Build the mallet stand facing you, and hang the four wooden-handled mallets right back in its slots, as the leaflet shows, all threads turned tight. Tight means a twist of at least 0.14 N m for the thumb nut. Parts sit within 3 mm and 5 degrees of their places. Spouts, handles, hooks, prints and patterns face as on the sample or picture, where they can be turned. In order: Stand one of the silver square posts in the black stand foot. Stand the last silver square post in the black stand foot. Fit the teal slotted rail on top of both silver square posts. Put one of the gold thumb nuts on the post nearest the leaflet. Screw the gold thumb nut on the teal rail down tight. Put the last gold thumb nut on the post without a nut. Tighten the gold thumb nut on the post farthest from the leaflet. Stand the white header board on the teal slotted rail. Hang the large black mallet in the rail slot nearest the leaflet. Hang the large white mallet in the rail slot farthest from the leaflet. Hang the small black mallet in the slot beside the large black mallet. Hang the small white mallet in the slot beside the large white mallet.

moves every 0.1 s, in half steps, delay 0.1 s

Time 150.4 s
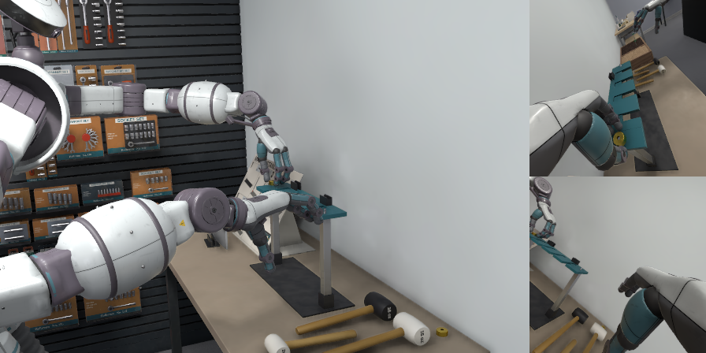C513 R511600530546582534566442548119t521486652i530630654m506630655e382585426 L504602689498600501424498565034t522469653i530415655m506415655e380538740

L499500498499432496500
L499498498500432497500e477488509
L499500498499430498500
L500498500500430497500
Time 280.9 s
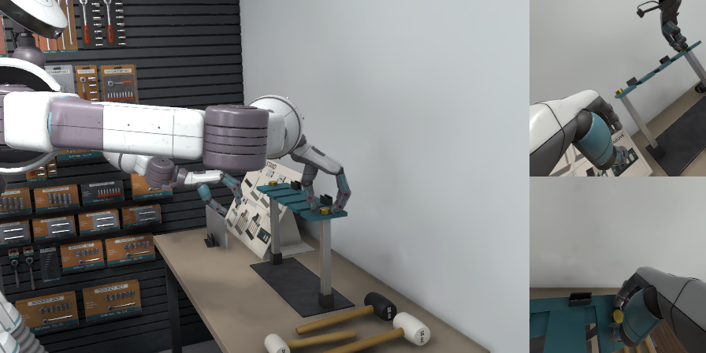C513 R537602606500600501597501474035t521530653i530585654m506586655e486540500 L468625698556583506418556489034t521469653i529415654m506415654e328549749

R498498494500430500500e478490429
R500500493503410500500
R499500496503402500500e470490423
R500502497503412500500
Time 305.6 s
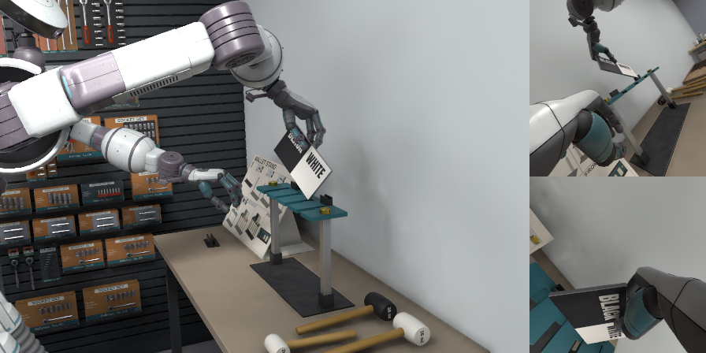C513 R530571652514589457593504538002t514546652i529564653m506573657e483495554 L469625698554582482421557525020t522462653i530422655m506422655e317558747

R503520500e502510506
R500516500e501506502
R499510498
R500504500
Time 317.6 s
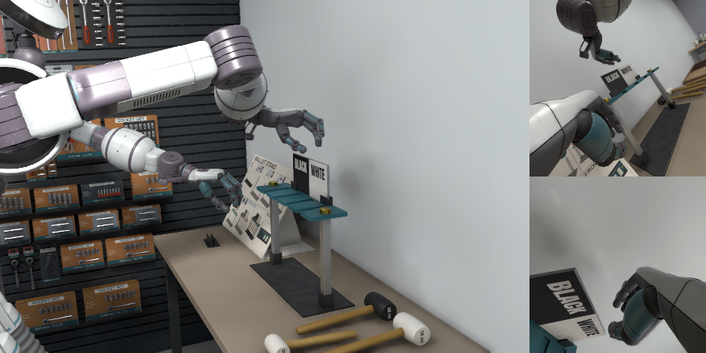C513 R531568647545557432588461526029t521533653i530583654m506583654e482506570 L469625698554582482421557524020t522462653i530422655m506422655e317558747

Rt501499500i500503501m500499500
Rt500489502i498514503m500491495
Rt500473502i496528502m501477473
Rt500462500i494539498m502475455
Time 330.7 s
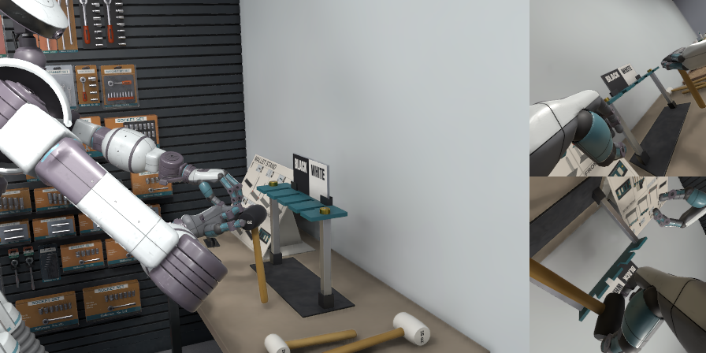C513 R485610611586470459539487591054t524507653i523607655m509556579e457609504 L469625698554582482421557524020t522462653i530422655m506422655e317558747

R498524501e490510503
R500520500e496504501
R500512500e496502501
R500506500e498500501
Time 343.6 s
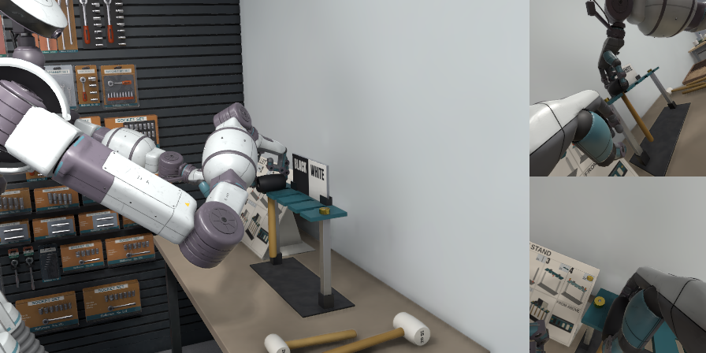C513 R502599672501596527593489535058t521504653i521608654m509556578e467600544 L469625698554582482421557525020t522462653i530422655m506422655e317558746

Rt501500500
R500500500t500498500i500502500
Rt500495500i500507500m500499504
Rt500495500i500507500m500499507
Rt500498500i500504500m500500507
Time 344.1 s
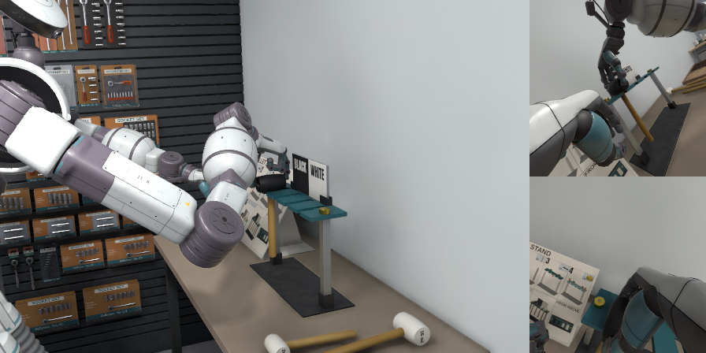C513 R503598672501596527593489535065t521500653i521614654m509555582e467600545 L469625698554582482421557525020t522462653i530422655m506422655e317558746

Rt500501500m500500508
Rt500502500m500500507
Rt500502500m500499506
hold
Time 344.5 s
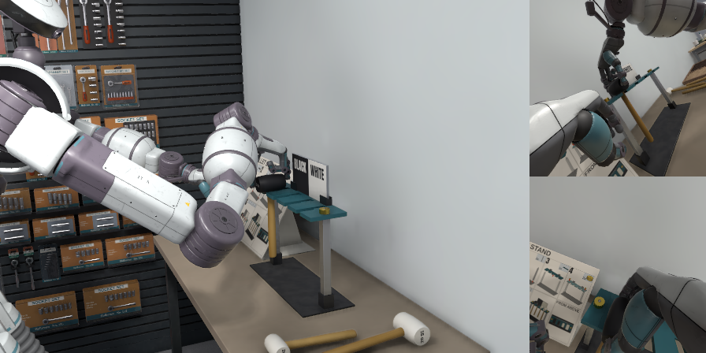C513 R503599672501596527593489535064t521501653i521615654m509555591e467600545 L469625698554582482421557525020t522462653i530422655m506422655e317558746

hold
R500500500502500496500m500500501
R499500498506502491500
R496496495510506483500
R492492493511508474500
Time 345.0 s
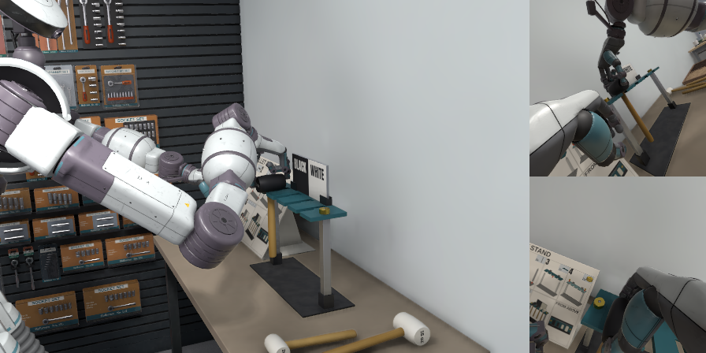C513 R503598672505595529593485534063t521501653i521615654m509554593e466602543 L469625698554582482421557525020t522462653i530422655m506422655e317558746

R491488492512508469500
R491486492513510468500
R490488490515510466500e484522472
R490492487515510466500e483522470
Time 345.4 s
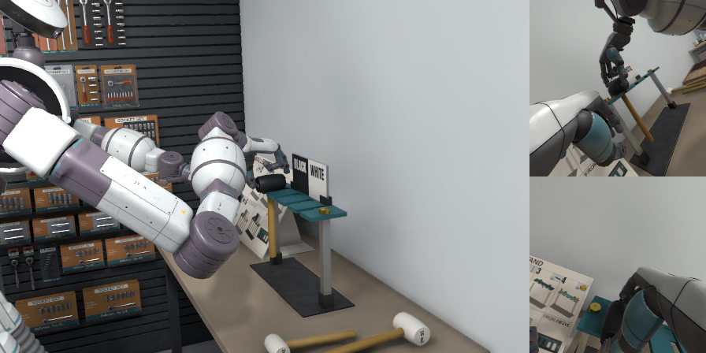C513 R502596671526589536589463526063t521501653i521615654m509554593e463606538 L469625698554582482421557525020t522462653i530422655m506422655e317558746

R491494484515510466500e483524470
R494496485513510468500
R500494490511506474500
R506496498507504482500
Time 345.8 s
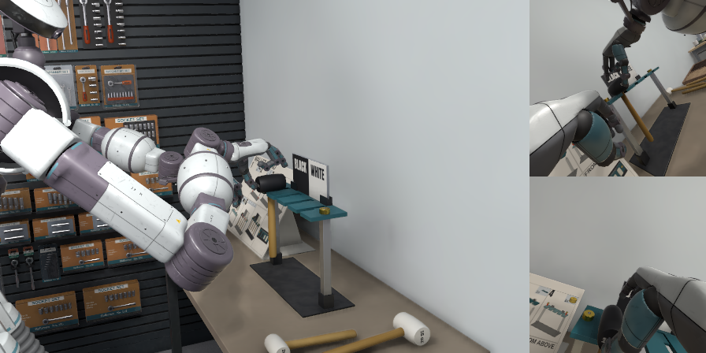C513 R501594668548577542580442516063t522501653i521615654m509554593e460611533 L469625698554582482421557525020t522462653i530422655m506422655e317558747

R514498502
R519500506t499503500
R523500508t499503501
R523502508t499505501
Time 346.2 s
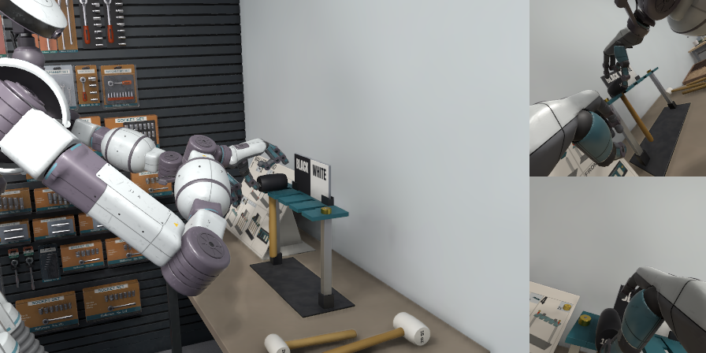C513 R503593669552574543577438514067t522498652i521615654m509554593e460611533 L468625698554582482421557525020t522462653i530422655m506422655e317558747

R519502506t499506501
R515502504t499508501
R512502503500502497500t499510501
hold
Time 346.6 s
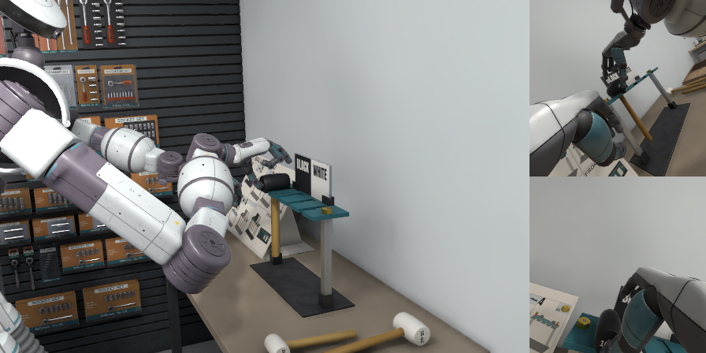C513 R505592670551574543578438514068t521496653i521615654m509554593e460610534 L468625698554582482421557525020t522462653i530422655m506422655e317558747

Rt499511501
R506502501t499511501
Rt499512501
Rt500512501
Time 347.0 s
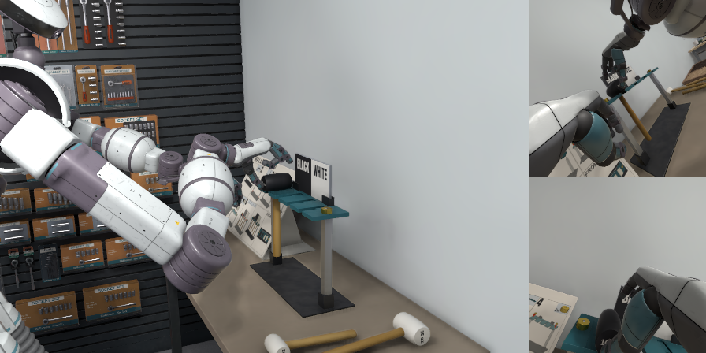C513 R506593670552574543577438514065t521499653i521615654m509554593e460611534 L469625698554582482421557525020t522462653i530422655m506422655e317558747

hold
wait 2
R507500502
Rt501509501
hold
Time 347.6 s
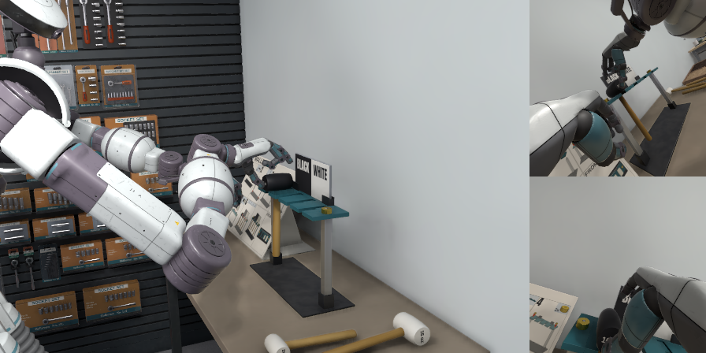C513 R506593670552574543577438514063t521502653i521615654m509554593e460611534 L469625698554582482421557525020t522462653i530422655m506422655e317558747

hold
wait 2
Rt501508501
R503502500t502507501e504494495
R499502498
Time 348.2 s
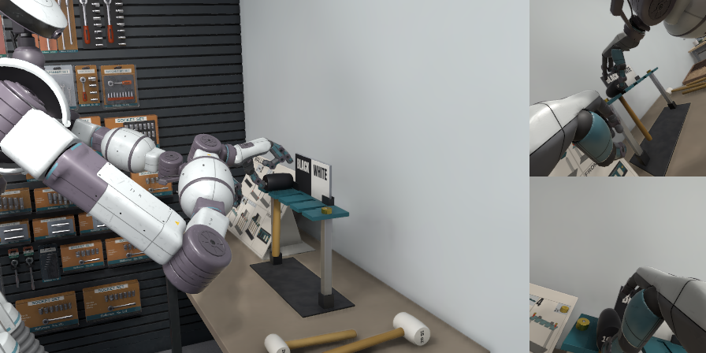C513 R506593670552574543577438514061t521503653i521615654m509554593e461610534 L469625698554582482421557525020t522462653i530422655m506422655e317558747

R495500496
R488500494
R482494493t501505500
R476486488t500502500
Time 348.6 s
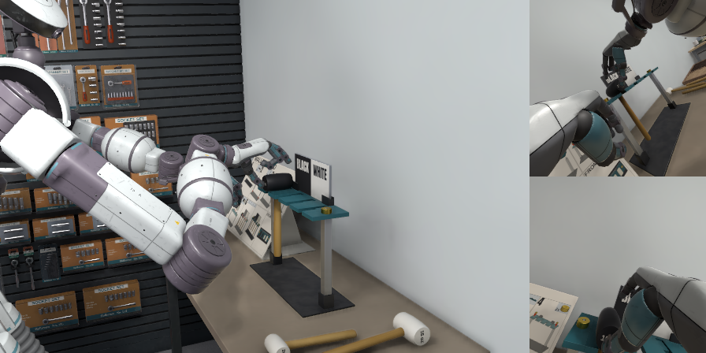C513 R504592669552574543577437514056t522508654i521615654m509554593e460610533 L469625698554582482421557525020t522462653i530422655m506422655e317558746

R474480482501502502500t499497499
R485470469501506504500t499494499e504496492
R503464453502512506500t499494499e509492488
R528460437503518510500t499493500i500502500e513488483
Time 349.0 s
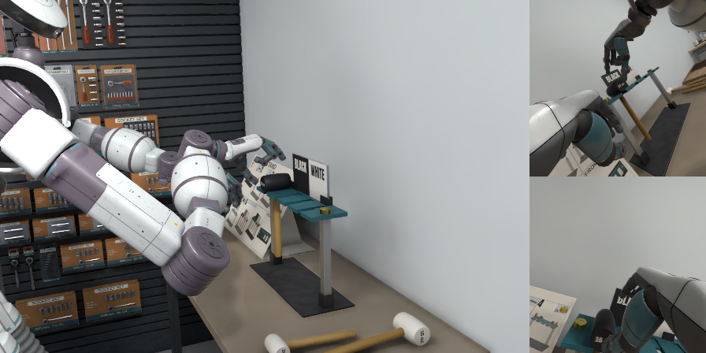C513 R501586663553574541578439510060t521504653i521615654m509554593e460610532 L469625698554582482421557525020t522462653i530422655m506422655e317558746

R547464425502522513500t500495500e510490480
R563464416504526515500e512486476
R567468413504526515500e511486474
R569476412504528515500e510486473
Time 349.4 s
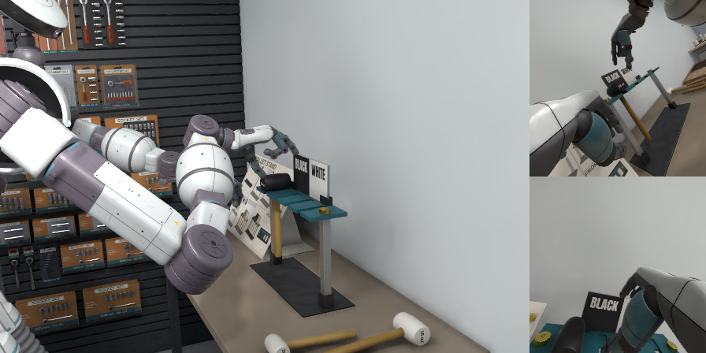C513 R510581649551578536584446497066t521499653i521617654m509554593e462608528 L469625698554582482421557525020t522462653i530422655m506422655e317558747

R569480412504528515500e508486474
R571488410504528515500e506488471
R571496410504528515500e506492471
R571504408504528515500e503494470
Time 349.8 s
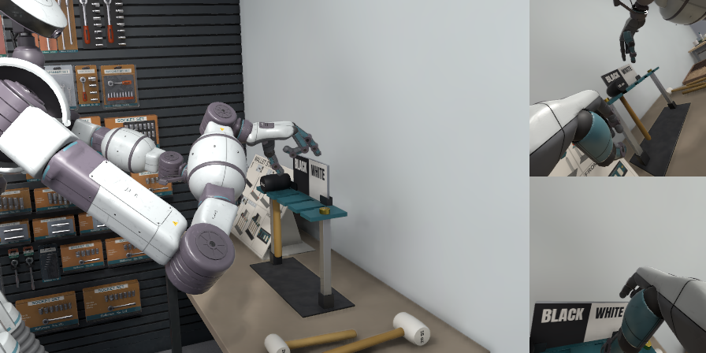C513 R525577628549582529587457477066t521499653i521617654m509554593e464606521 L469625698554582482421557525020t522462653i530422655m506422655e317558746

R571510408505530514500e500494470
R569518412505528514500e499496471
R570526413504528515500e497498472
R567536416504528515500e494502475
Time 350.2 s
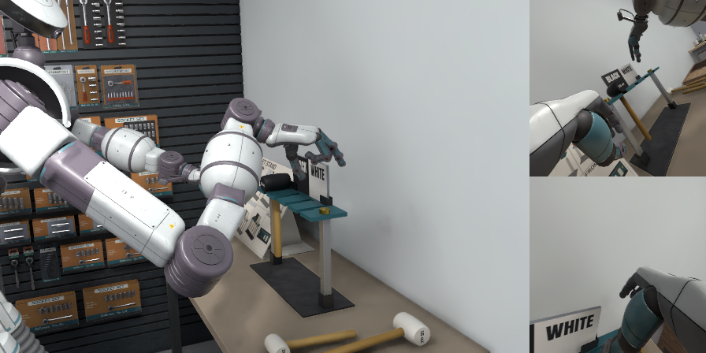C513 R539581610545586523585467459066t521499653i521617654m509554593e463605514 L469625698554582482421557525020t522462653i530422655m506422655e317558747

R568540417504528515500e492502476
R565552420504526515500e491506477
R564558422504526512500e490506480
R561564428504526512500e490508483
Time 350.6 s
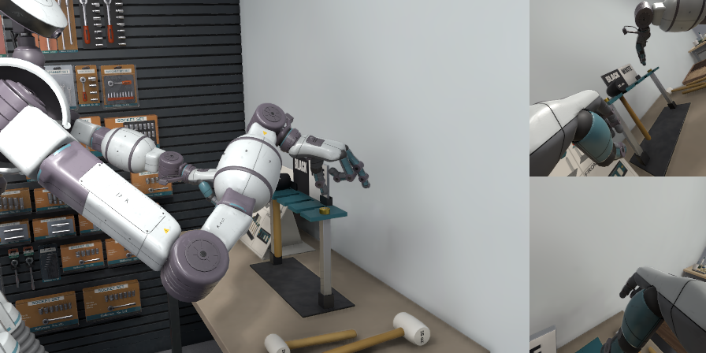C513 R552591593539590519579477443066t521499653i521617654m509554593e461606510 L469625698554582482421557525020t522462653i530422655m506422655e317558746

R560568430504524512500
R558576434504524512500
R555580437503522510500
R552582442503522510500e493508498
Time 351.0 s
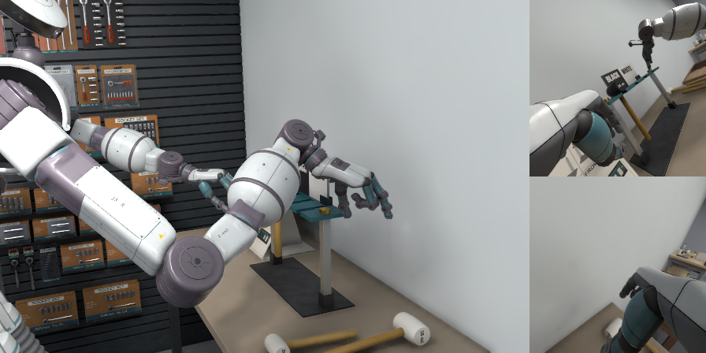C513 R563605579534593516570486430066t521499653i521617654m509554593e459608508 L469625698554582482421557525020t522462653i530422655m506422655e317558746

R551586445503522510500e496506501
R552588449503520510500e496506508
R549592451503520510500e497508512
R547596455504518509500e497506517
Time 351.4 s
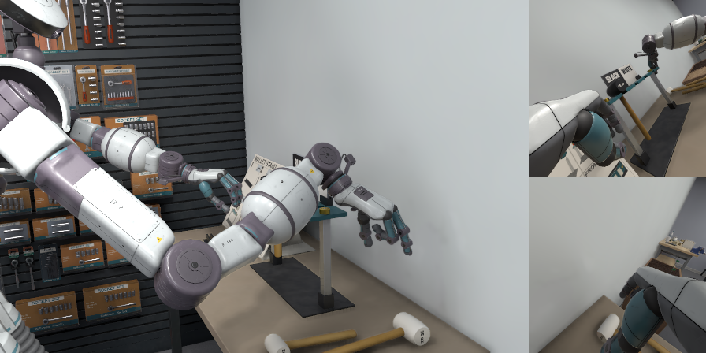C513 R573623568528595513561493421066t521499653i521617654m509554593e458609510 L469625698554582482421557525020t522462653i530422655m506422655e317558746

R545596457504518509500e500506520
R541590462503516508500e501502522
R535586469502514506500e504502522
R526574481501510504500
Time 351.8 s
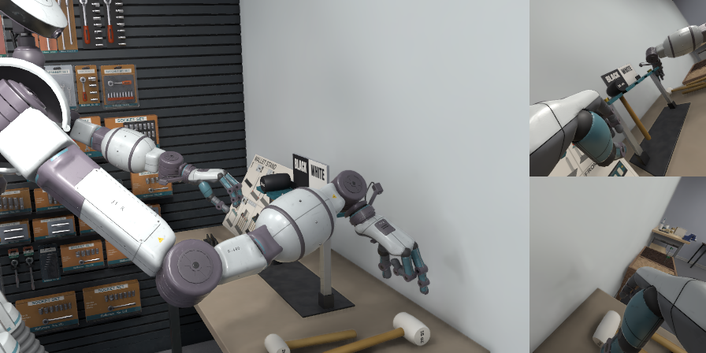C513 R581642560524596513551499414066t521499653i521617654m509554593e459610514 L469625698554582482421557525020t522462653i530422655m506422655e317558746

R518560487500506503500
R509544496500504500500
R503532500
R500520503
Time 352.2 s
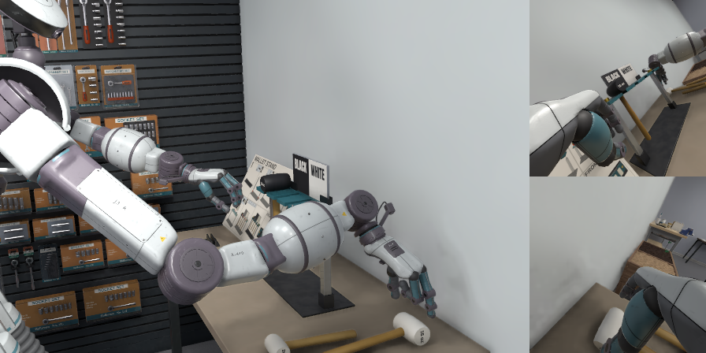C513 R584652558523597513548500412066t521499653i521617654m509554593e459611517 L469625698554582482421557525020t522462653i530422655m506422655e317558746

R500512500
hold
hold
hold
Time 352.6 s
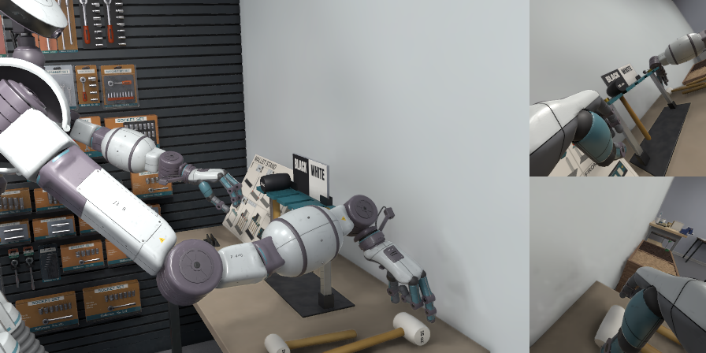C513 R584654558523597512548500412066t521499653i521617654m509555593e458611517 L469625698554582482421557525020t522462653i530422655m506422655e317558746

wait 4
R501502502
hold
hold
hold
R500506500
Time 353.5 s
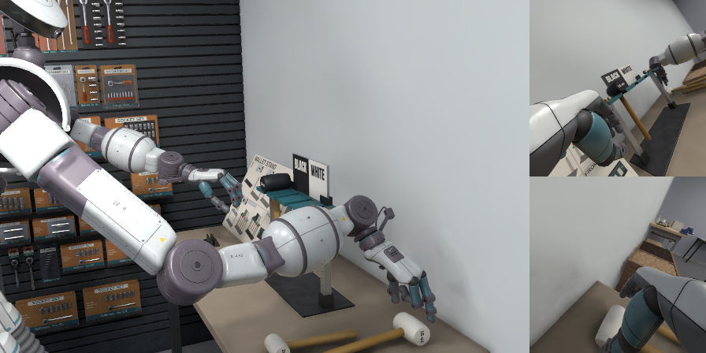C513 R584654559523597512548500412066t521499653i521617654m509554593e458611517 L469625698554582482421557525020t522462653i530422655m506422655e317558746

R500516500
R501532502
R501540502500498500500
R501540502
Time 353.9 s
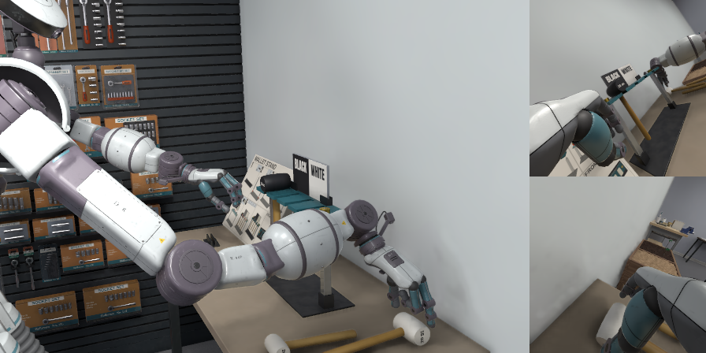C513 R584658559523597512548500413066t521499653i521617654m509554593e458612518 L469625698554582482421557525020t522462653i530422655m506422655e317558746

R500532500
R501522502
R500514500
hold
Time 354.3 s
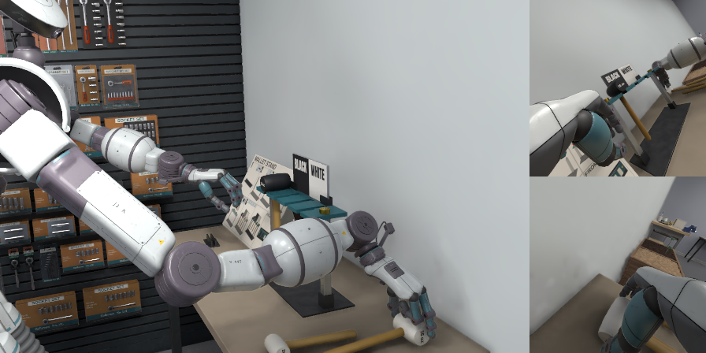C513 R584664559523597513549500413066t521499653i521617654m509555593e457613519 L469625698554582482421557525020t522462653i530422655m506422655e317558746

hold
Rt500502500i500498500
Rt500505500i500494500
Rt500505500
Rt500505500i500494500
Rt500505500i500494500
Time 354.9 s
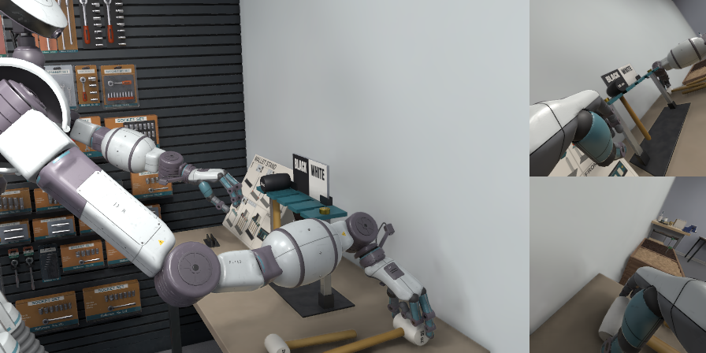C513 R584664559523597513549500413060t522503653i521612654m509554593e457613519 L469625698554582482421557525020t522462653i530422655m506422655e317558746

Rt500505500i500499500
Rt500501500
Rt500511500i501487500m500500498
Rt501522499i503475499m500499496
Rt502532497i504465497
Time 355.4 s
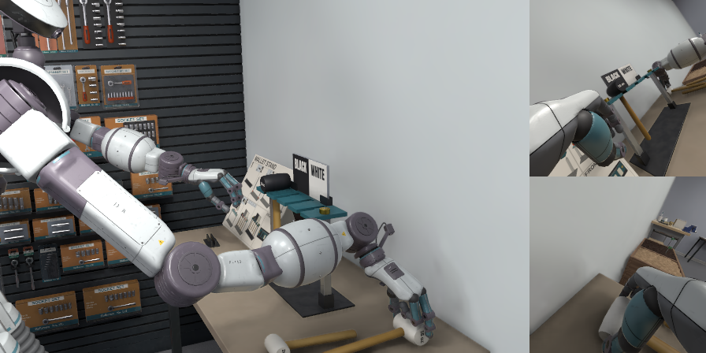C513 R584664559523597513549500413054t522507653i521609654m509554591e457613519 L469625698554582482421557525020t522462653i530422655m506422655e317558746

Rm500500496
Rt501533497i503465497m500500496
Rm500500496
Rm500500496
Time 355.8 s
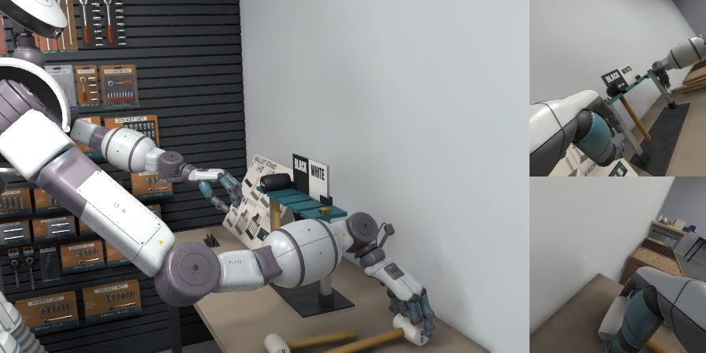C513 R584664559523597512549500413053t522508653i521608654m509554586e457613519 L469625698554582482421557525020t522462653i530422655m506422655e317558746

hold
Ri504466496m500500496
R500498500
R500492500m500500497
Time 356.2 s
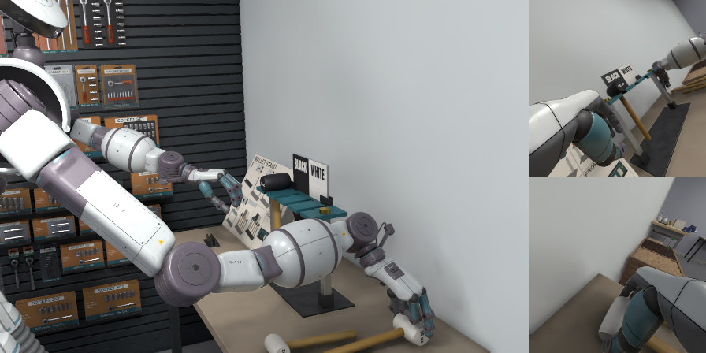C513 R584664559523597512549500413053t521508653i521608654m509554582e457613519 L469625698554582482421557525020t522462653i530422655m506422655e317558746

R500478500m500501498e504494489
R500460500e508490487
R498434501502500499500m500502498e507488482
R489412506503498498500e503490480
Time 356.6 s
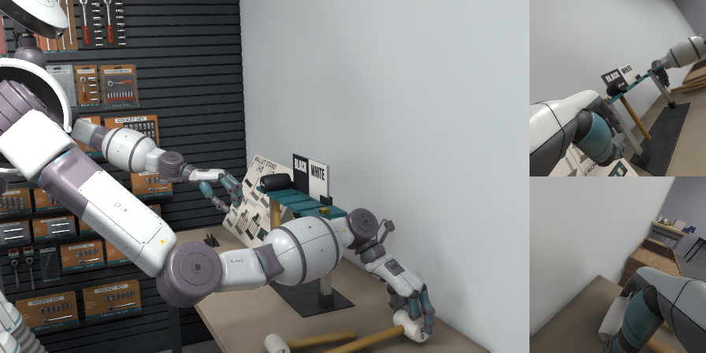C513 R584661559523597512549500413053t521508653i521608654m509555580e457613518 L469625698554582482421557525020t522462653i530422655m506422655e317558747

R473408510508494497500e492502469
R453416520514490495500e476514458
R433430530520486493500e460528450
R417440536526482491500e448536444
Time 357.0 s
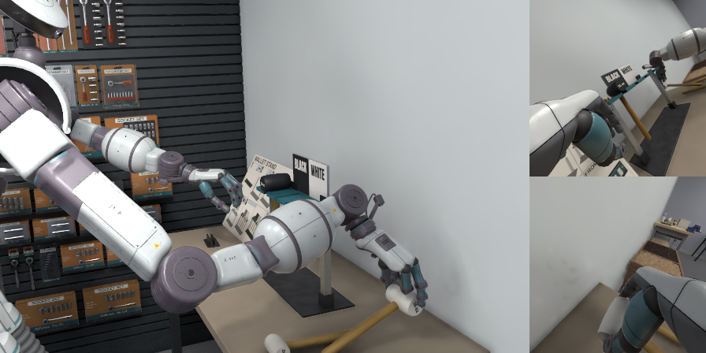C513 R576643563526594522554505416054t520508653i521608655m509556578e453615510 L469625698554582482421557525020t522462653i530422655m506422655e317558746

R413444537529480489500e439538441
R412448535529478489500e437536442
R414448531532478489500t505533496e436530443
R416452527532478489500e435528446
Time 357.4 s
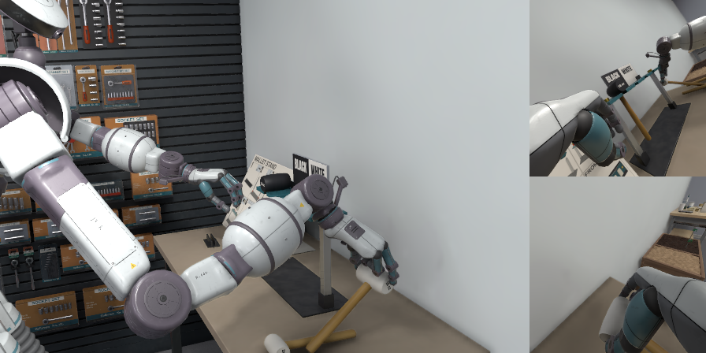C513 R560633572530585544567514427053t515509653i522608655m509556578e441622498 L469625698554582482421557525020t522462653i530422655m506422655e317558746

R419454522532478489500t512533497e434526447
R423454520533478491500e436522450
R427456516534480492500t516532497e435518453
R432456513533480491500e437516455
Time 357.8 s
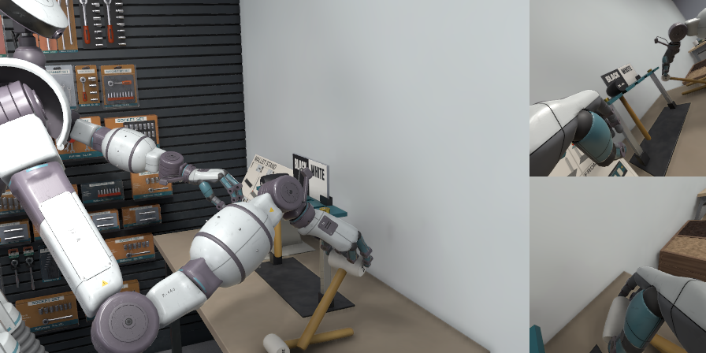C513 R545624577528571565580521443053t513509653i523608655m509556578e427626487 L469625698554582482421557525020t522462653i530422655m506422655e317558746

R436460510533480491500t518532497i501466496e437514455
R439466508533480491500e437510455
R445464506533480488500t509533496e437504455
R448466504533478488500t504533496
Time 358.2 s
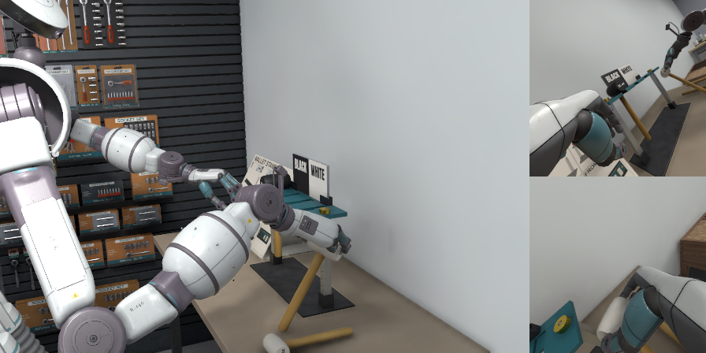C513 R532617580522553582589524460053t525508653i520608654m509556578e414629479 L469625698554582482421557525020t522462653i530422655m506422655e317558746

R451472501532478489500
R454472502532478489500
R457476502533478488500
R460478500533476488500t504533496
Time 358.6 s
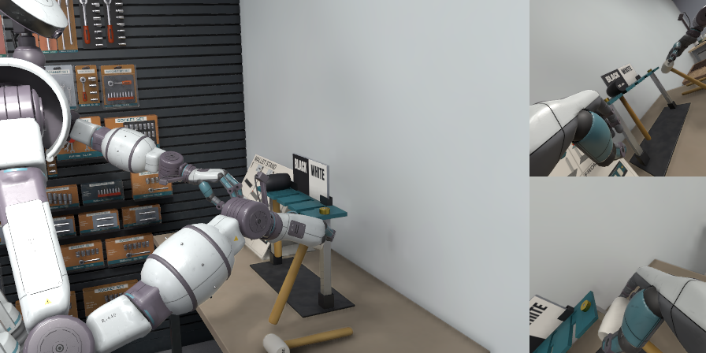C513 R522611582512533594595522480053t523508653i520608654m509556578e404627470 L469625698554582482421557525020t522462653i530422655m506422655e317558746

R461482501532476486500
R464482502532478486500
R468488504530480490500
R475490503526482491500e526434434
